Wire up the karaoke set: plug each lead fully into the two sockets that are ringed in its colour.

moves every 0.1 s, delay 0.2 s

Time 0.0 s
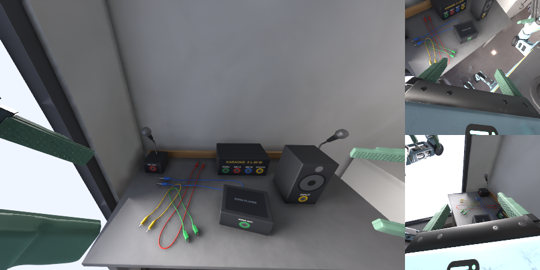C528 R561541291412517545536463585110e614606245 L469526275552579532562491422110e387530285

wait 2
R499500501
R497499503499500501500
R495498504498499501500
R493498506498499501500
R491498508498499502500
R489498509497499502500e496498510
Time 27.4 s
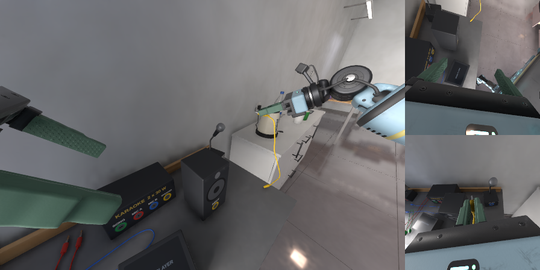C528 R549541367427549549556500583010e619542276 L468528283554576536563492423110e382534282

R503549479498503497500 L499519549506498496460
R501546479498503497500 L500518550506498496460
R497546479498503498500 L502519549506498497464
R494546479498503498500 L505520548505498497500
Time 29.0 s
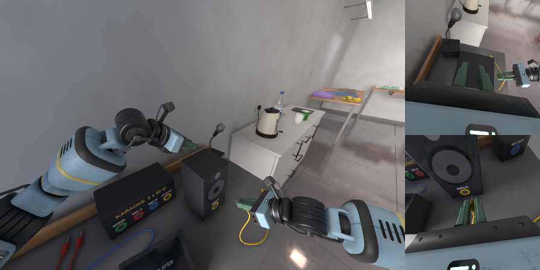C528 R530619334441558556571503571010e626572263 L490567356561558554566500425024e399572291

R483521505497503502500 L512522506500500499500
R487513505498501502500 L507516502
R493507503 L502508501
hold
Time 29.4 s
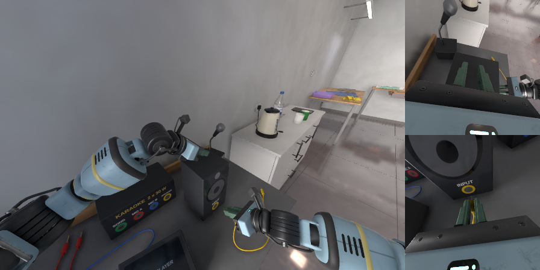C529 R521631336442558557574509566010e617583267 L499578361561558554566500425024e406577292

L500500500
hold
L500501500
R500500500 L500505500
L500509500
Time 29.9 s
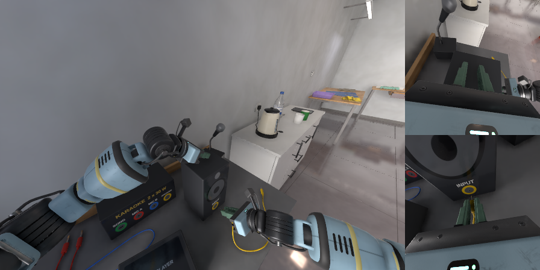C528 R519633337441557557574511566010e616585268 L500581361561557554566500425024e407578292

L500511500
L500510500
L500511500
L499513500
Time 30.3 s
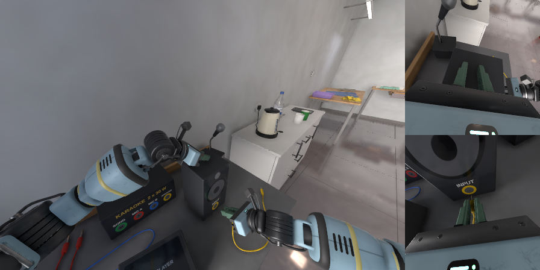C528 R519633337441557557574511566010e616585268 L500583361562557554566500425024e407580291

hold
hold
hold
R496499504500501500500 L500514501
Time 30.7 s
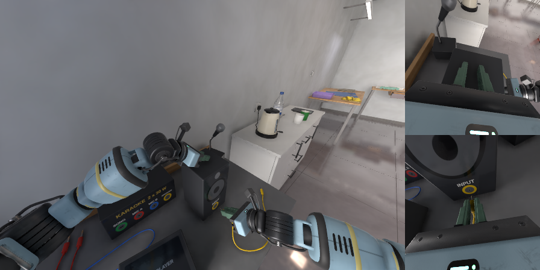C528 R519633337441557557574511566010e616585268 L500583361563555555566500425024e406581291

R492499507500502500500 L500515501
R491499507
R492499507500501500500
R495501506
R496504505
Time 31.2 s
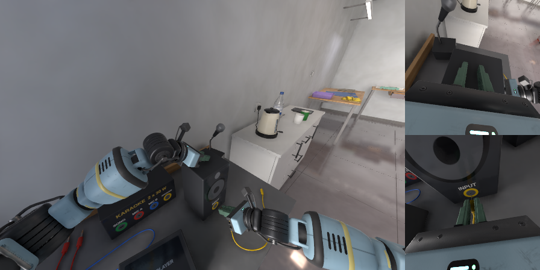C528 R516633338442557558575511565010e613586270 L500583361563555555566500425024e406581291

R496505503
R497504503
R497503504
R497502505
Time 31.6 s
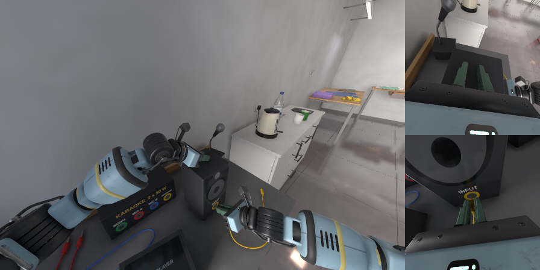C528 R514634340442557558575510565010e611588271 L500583361563554555566500425024e406581291

R496501505
R496500506
R496500505
hold
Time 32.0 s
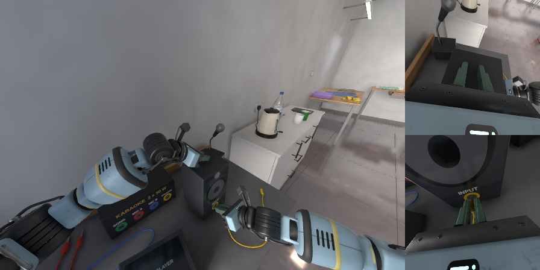C528 R513635341442557558575510565011e610588272 L500583361563555555566500425024e406581291

hold
R496500506
R493500508
R492500509e493499507
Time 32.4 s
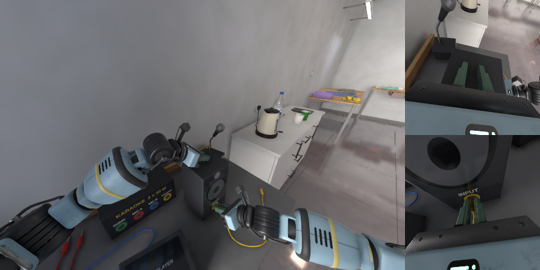C528 R513635342442558558576510565010e609588273 L500583361563555555566500425024e406581291

R492500510e493499507
Re494500505 L499516503
hold
hold
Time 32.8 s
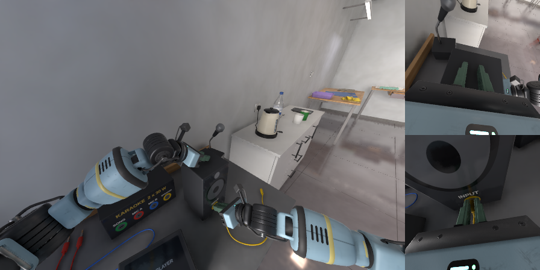C528 R512634343443558558576510565010e608588275 L500583361563555555566500425024e405581291

L498516502
R494500508501500501518 L498515502
R497500504 L498509502
R499500500 L498502503
R500501500 L498493501
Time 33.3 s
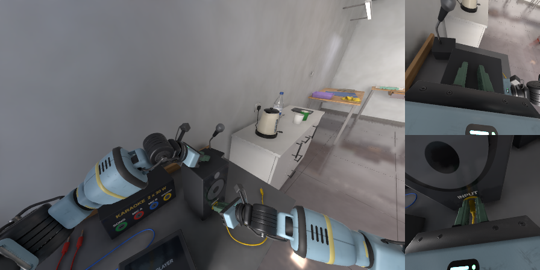C528 R512635343443558558576510565023e608588275 L499583361563555555566500425024e405581291

R500498499 L497483498499499501500
R504490498 L489473494500497501500
R509483496500502499500 L478472490500495501500
R519476498499506498500 L468477485500494500500
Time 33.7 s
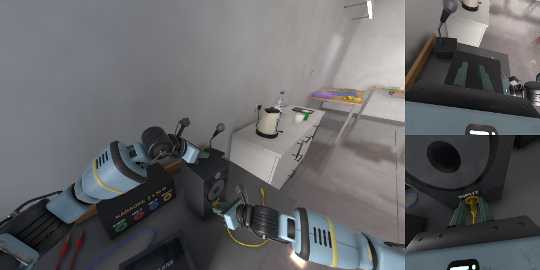C528 R512634342442557558575511565028e609588273 L498578360561557555567500426024e406578291

R527474502499509498500e517483494 L460484482499492500500
R534479508498513497500e515484494 L456487481499491501500
R536487513497516496500e510490495 L457488480499491501500
R537493516497517497500e507494496 L460490481499492500500
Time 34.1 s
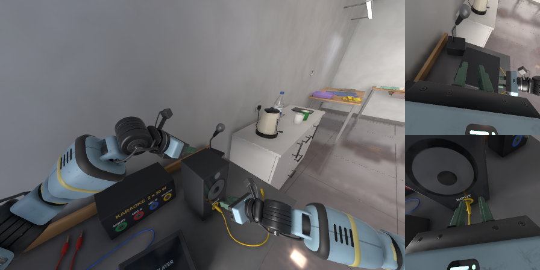C528 R522623342450559563582509557028e614583271 L484569354554558561575500433024e396574289

R537496517497517497517e505495498 L462491483499493500500
R536499516497517496500e503496499 L467493485500494500500
R536500516497517496500e502497500 L473493487500494501500
R535502515496517497500e501497501 L480495491499495501500
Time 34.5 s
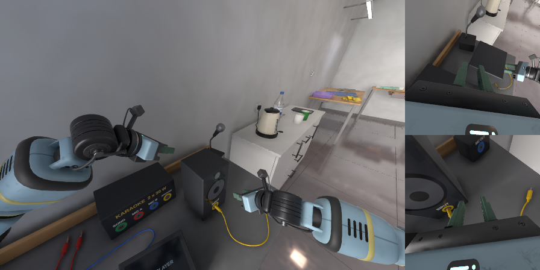C528 R538620349470565570594507534043e618579269 L467564346547558566582500443024e383572281

R536504515496517498500 L485496494499497500500
R536504516496517498500 L492498497
R535507515496517497500
R533508514496516498500
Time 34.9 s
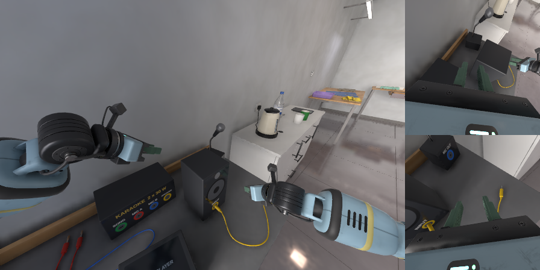C528 R553621355490569571599504510045e618578269 L458562342542559569585500448024e376570276

R532511514496515498500
R527515513497512499500 L500500500
R520518511498509499500e494503505
R512518509499506499500e494503505
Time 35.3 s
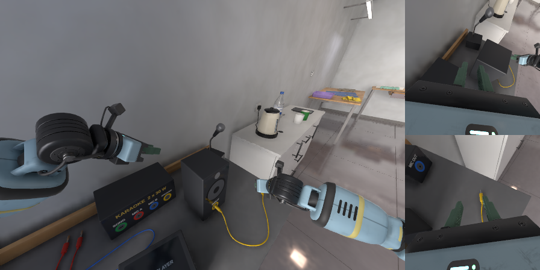C528 R567625361509574567599501486045e617579271 L458562342542559569585500448024e376570275

R506514506
R502508503500501500500
R501503501
hold
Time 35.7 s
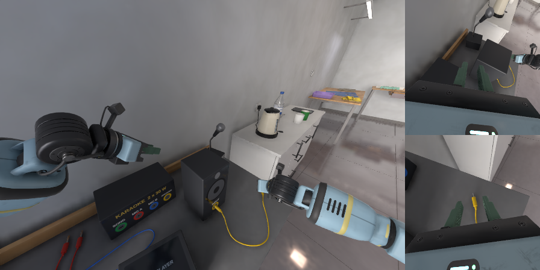C528 R572632364514575565598500479045e615580272 L458562342542559569585500448024e376570275

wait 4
R500507503503499499482
R500514506506499499500
R500520506507499499500
R501521506506499499500
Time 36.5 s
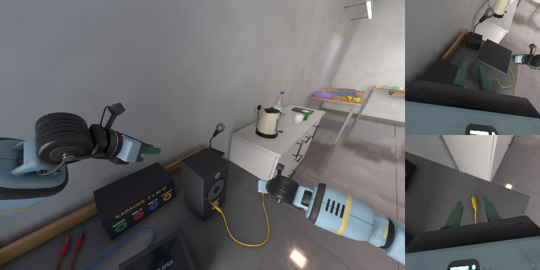C528 R572633365514573566598500479043e614581272 L458562342543559569585500448024e376570275

R500520503504499499500
R499515501
R500507500
hold
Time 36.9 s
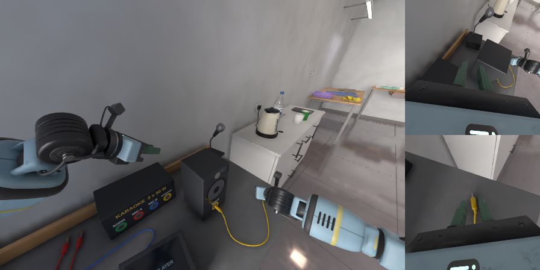C528 R572642367514568572598500481027e612586271 L458562342542559569585500448024e376570275

hold
R500502500499500500472
hold
hold
R503502500500500500500
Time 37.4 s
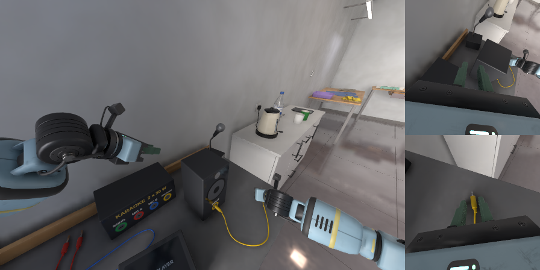C528 R572643367514567573598500481027e612587271 L458562342543559569585500448024e376570275

R503502500
hold
hold
R500491499
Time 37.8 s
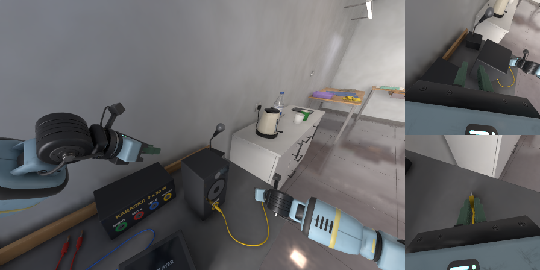C528 R572643368514567573598501481010e612587271 L458562342543559569585500448024e376570275

R497480496499500499500
R489468490500497499500e508486501
R480465482500495499500e509485500
R472467476500494498500
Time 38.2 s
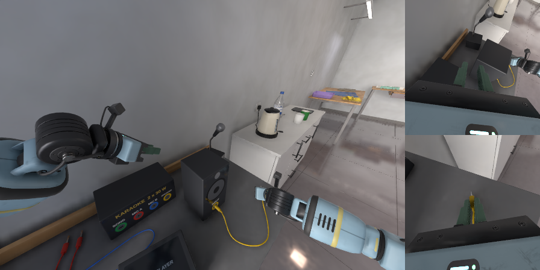C529 R571639367514567573598500481010e613586270 L458562342542559569585500448024e376570275

R466472471500493498500
R463477469500492498500
R462480468499491497500
R460483467499491497500e493498509
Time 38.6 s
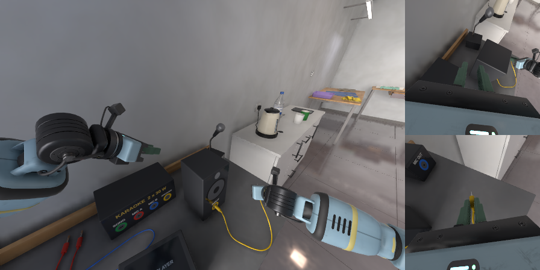C528 R560626357509567574599497490010e615582270 L458562342543559569585500447024e376570275

R460486467500490497500
R460488466500490497500
R459490465500490497500
R459491465501490497500
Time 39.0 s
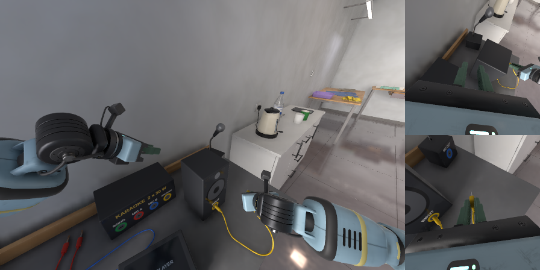C528 R543618343502567574600493504010e613581273 L458562342542559569585500448024e376570275

R459492466501490497500e477505515
R459492466501489497500e474504517
R458492465501489497500e470505517
R458494465500488497500e467503518
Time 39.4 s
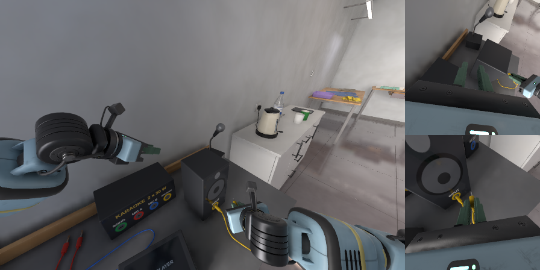C528 R525614328493566574597488519010e604584279 L458562342542559569585500448024e376570275

R458493466501487497500e465498519 L499501501
R458495467502485496500e465489521 L497509506500501500500
R458496473502483496500e465475524 L494516512501503500500
R461501491502483495500e474471521 L492526518501506500500
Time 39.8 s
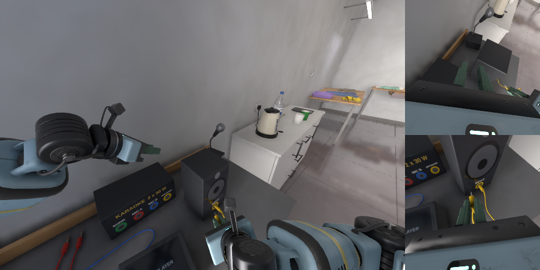C528 R507610313483566573592484536010e590585287 L458562342542559569585500448024e376570275

R465508510502484495500e484480512 L490533522500507500500
R469512527501488497500e490490506 L488536526500508499500
R471516538501492499500e491497504 L487539528501508499500
R472517544501495499500e487500503 L486541528501508500500
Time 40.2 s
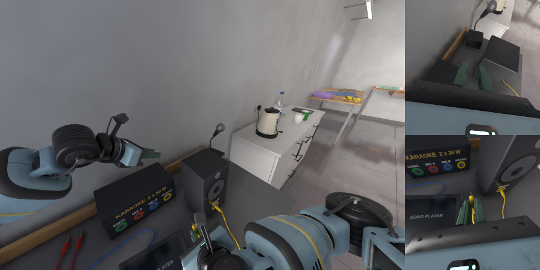C528 R490611308470565570579476556010e579575295 L455573349547559566581500441024e374575272

R473517545501497500500e483501502 L487540527501509500500
R474518543500498500500 L488539525501508500500
R476519540 L489538523500507500500
R479517535500499500500 L492534517500505500500
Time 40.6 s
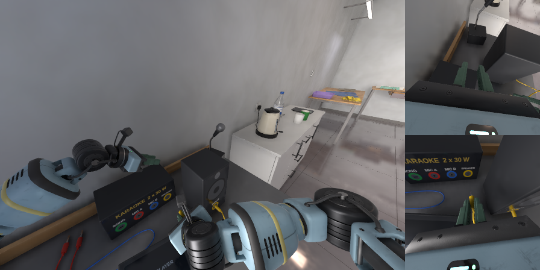C528 R478618325465564568574474562010e572574296 L449590361556558560573500432024e375580269

R483514529 L495530511501504500500
R488512522 L497524506
R492510515 L498517503
R495507507 L500509501500500500500
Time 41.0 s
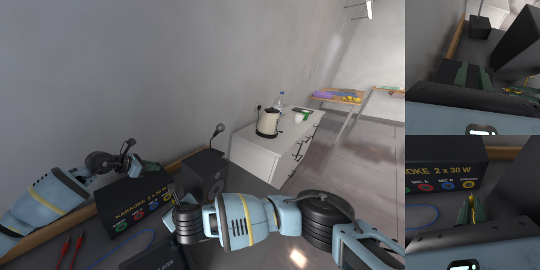C529 R468625340464565567572473564010e563577297 L446605369561557555567500426024e379585270

hold
hold
hold
L500503500
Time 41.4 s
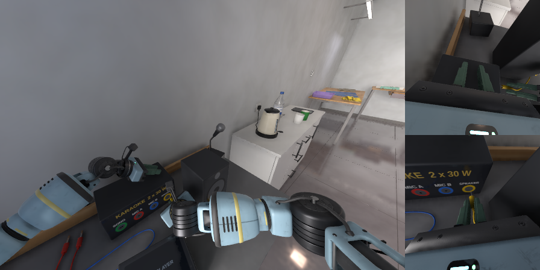C528 R466628344464565567573474564010e560578296 L445610370561557555566500425024e380587270

L500507500
L500510500
L500510500
L500510500
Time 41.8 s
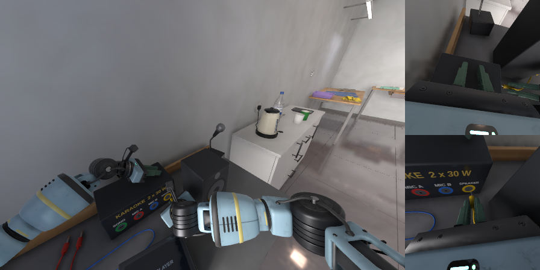C528 R466628344464565567573474564010e560578296 L445612370561557555566500425024e380588270

R500500501 L499513499
L499514499
hold
hold
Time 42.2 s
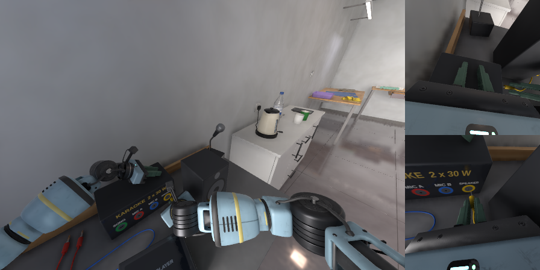C528 R466628345464565568573474564010e560578297 L445612370562555556567500425024e380589270

R495506505
R491512509 L499515499
R491513510e489503499
R493511509e491502500 L499514499
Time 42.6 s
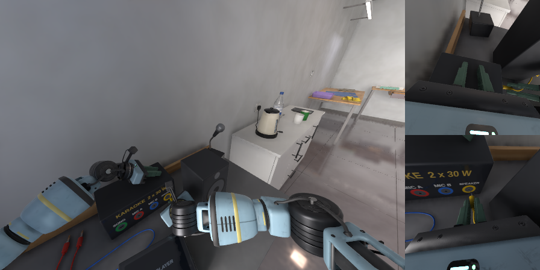C528 R465630346464565567573474564010e559579297 L445612370562555556567500425024e380589270

R494508507e493502499
R496506506e495502499
R497505505e497501499
R498505504
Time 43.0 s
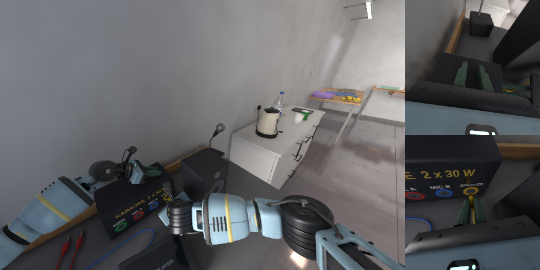C528 R462634349464565568573474564010e554580296 L445612370562555556567500425024e380589270

R497502504500499501500
R496501505
R496501505500500500500
R495500505
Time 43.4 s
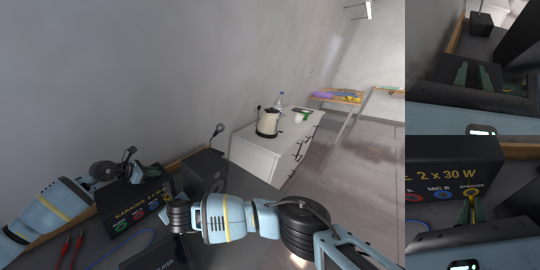C528 R461635350463564567572474564010e553580296 L445612370562555556567500425024e380589270

R496500505
hold
hold
R495500506
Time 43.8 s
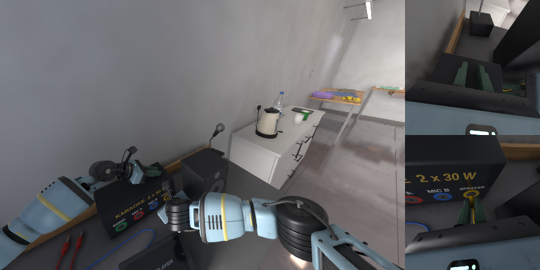C528 R460635351464565567573474564010e551580296 L445612370562555556567500425024e380589270

R493500508
R492500509 L499514500
R491500510
hold
L499515500
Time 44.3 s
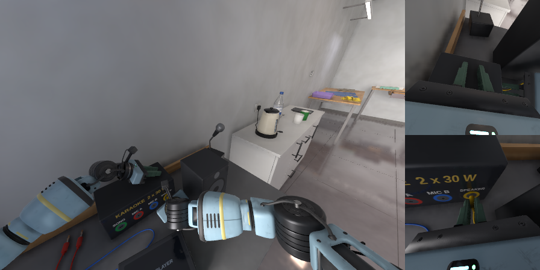C528 R459635352465565567573474564010e550580296 L445612370562555556567500425024e380589270

hold
hold
R497500503501499501519 L498509500
R500500500 L498502500
R502501499501500501500 L499492500
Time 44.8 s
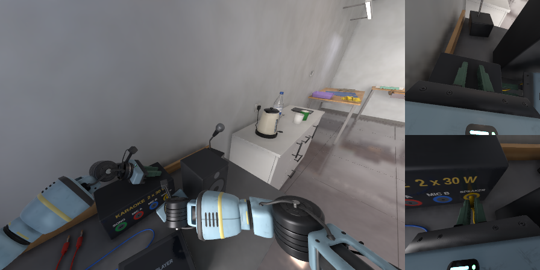C528 R459635352465565567572474564010e549580296 L445612370562555556567500425024e380589270

R503499498 L502478499
R503490494 L506462499
R504480489 L510455497
R506470483500499501500 L517453495
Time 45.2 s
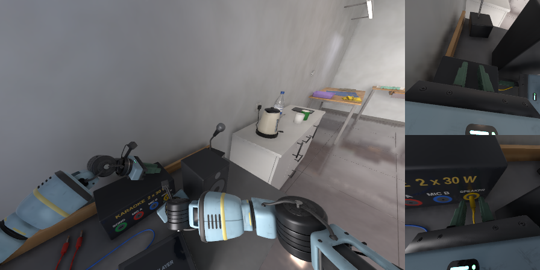C528 R460634351464564568573474564029e551580295 L446605369561557555566500425024e379586270

R507464476500498501500e519481507 L525455493500501500500
R506461468499496502500e520479506 L535460491499502500500
R505461463499494503500e520482505 L540466490499502500500
R505463461499491504500 L545472489500503500500
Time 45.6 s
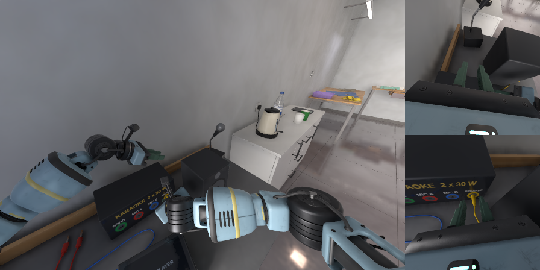C528 R462620342461564567571475565029e557575297 L455586367562557554566500425024e380579275

R504465459498488505500 L549479487500504500500
R503465460498486507500 L551481487500504500500
R502467460497484508500e526486499 L551485487499505501500
R501468461496482508500 L551485487499504501500
